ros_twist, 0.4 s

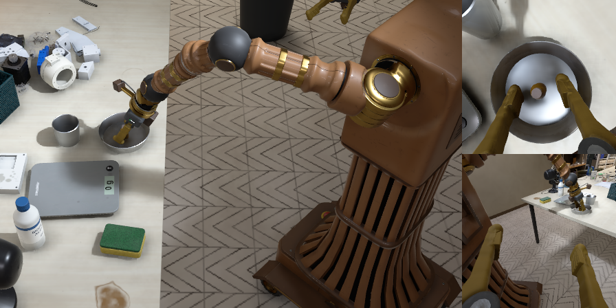R 379 -83 235, -12 97 -21, 93 4 -36, 100. L 592 479 28, 42 17 -89, 39 -92 0, 50. Camera -386 1235 1289, 42 -52 -74, -73 -68 6

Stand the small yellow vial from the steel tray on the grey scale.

right_twist: {linear: {x: 0.000, y: 0.000, z: 0.000}, angular: {x: 0.00, y: 0.00, z: 0.00}}
right_gripper: {position: 0.100}
left_twist: {linear: {x: 0.001, y: -0.001, z: 0.000}, angular: {x: 0.01, y: -0.01, z: 0.01}}
left_gripper: {position: 0.014}
